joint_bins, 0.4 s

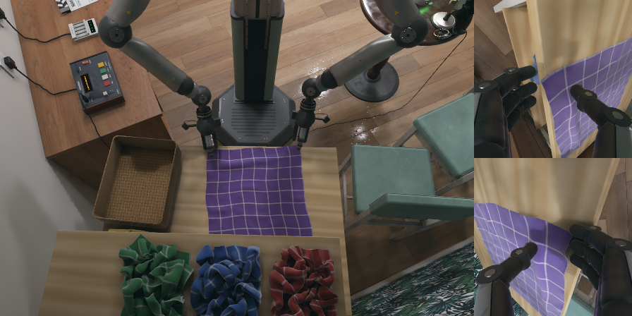R joints 56 41 -123 96 6 -45 -79, 487 -185 774, 57 10 -81, -80 -14 -58, 43, tips 0 -30 145, 23 30 147, 0 30 147, -23 30 147. L joints 54 42 -125 100 11 -49 -82, 449 181 773, 56 -10 -82, 81 -14 57, 44, tips 0 33 145, 23 -31 147, 0 -29 146, -23 -30 147. Torso joints 883. Base. Camera 1026 -31 2008, -38 -3 -93, -3 100 -3

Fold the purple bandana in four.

130 135 138 142 105 120 140 102 128 128 128 128 128 128 128 128 128 128 128 128 130 135 139 142 102 119 140 100 128 128 128 128 128 128 128 128 128 128 128 128 128 128 128 128
